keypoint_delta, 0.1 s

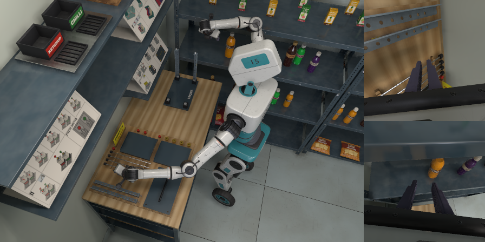R 211 1340 1558, 32 79 52, 86 -1 -52, 40. L -402 1653 717, -50 78 39, -73 -62 29, 14. Base. Camera 1727, -1 83 55, 100 1 0

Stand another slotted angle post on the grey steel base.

R500500500 L503498493504504498499503489 B500500500
